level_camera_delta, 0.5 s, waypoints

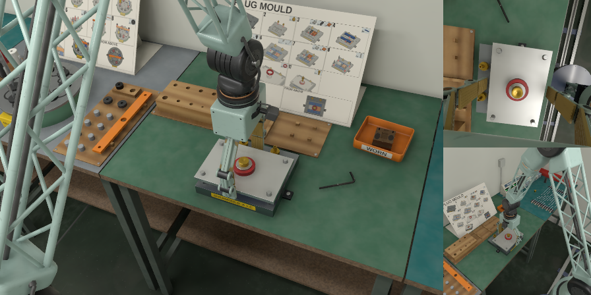R -20 839 734, 0 100 0, -44 0 -90, 162. Base. Camera 1672, -7 72 70, 100 9 0

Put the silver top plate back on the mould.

R492438484500500500500 B500500500
